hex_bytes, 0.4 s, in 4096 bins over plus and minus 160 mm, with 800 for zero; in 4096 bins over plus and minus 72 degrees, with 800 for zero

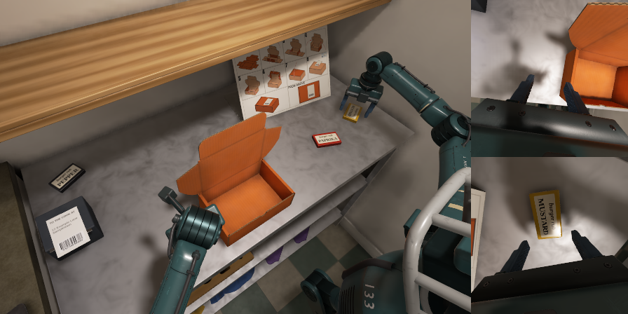R 485 700 791, 0 100 3, 91 1 -40, 84. L -76 616 268, -16 91 39, 84 -9 53, 60. Base. Camera 751, 3 79 62, 100 -4 0

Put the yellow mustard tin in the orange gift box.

96B88C84B7E37D688F3CB800800800800800800757800800800
